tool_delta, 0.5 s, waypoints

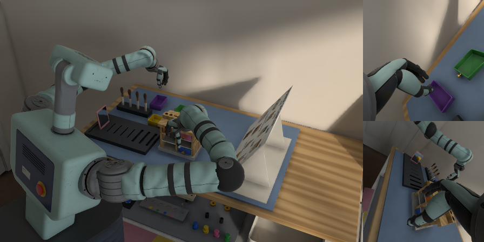R -15 856 1096, -5 100 7, -49 -9 87, 68, tips 13 -1 104, 18 79 105, 3 80 105. L -74 874 1536, 1 100 0, -55 1 -83, 18, tips 13 -23 105, 18 -54 106, 3 -54 106. Base. Camera 1799, 1 58 82, 100 -2 0

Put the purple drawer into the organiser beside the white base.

R500500500500500500499t500500500i500500500m500500500 L467440572499499474497t500498500i500502500m500502499 B500501500
